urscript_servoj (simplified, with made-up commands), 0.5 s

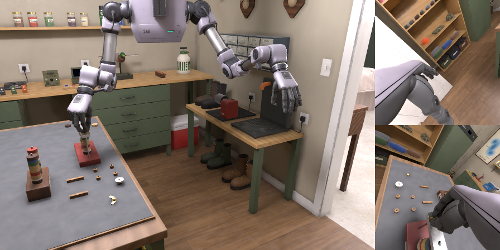R joints 0 11 109 -5 -76 27, 475 -359 172, 0 1 -100, 91 -41 0, 5, tips 15 35 124, 21 51 124, 5 58 126, -11 40 62, -27 38 56. L joints 24 25 91 25 -78 0, 592 425 254, 0 0 -100, -100 0 0, 96, tips 15 12 123, 26 -105 124, 5 -106 125, -16 -106 122, -40 -102 103. Torso joints 754. Base. Camera 1568 -179 584, -91 20 -36, 21 98 0
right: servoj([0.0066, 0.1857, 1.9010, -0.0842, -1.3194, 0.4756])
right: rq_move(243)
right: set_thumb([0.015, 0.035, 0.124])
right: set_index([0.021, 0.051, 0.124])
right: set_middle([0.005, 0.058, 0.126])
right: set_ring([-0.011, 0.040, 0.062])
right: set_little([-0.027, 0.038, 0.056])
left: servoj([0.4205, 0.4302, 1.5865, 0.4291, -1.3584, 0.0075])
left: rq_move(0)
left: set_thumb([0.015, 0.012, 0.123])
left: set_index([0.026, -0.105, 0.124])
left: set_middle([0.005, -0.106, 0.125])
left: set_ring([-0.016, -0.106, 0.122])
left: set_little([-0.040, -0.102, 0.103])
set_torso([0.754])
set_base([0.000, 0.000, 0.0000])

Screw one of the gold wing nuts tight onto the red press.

right: servoj([0.2337, -0.0250, 1.5677, -0.6641, -1.6752, 1.3307])
right: rq_move(255)
right: set_thumb([0.016, 0.047, 0.120])
right: set_index([0.021, 0.047, 0.122])
right: set_middle([0.005, 0.050, 0.122])
right: set_ring([-0.011, 0.041, 0.058])
right: set_little([-0.027, 0.038, 0.053])
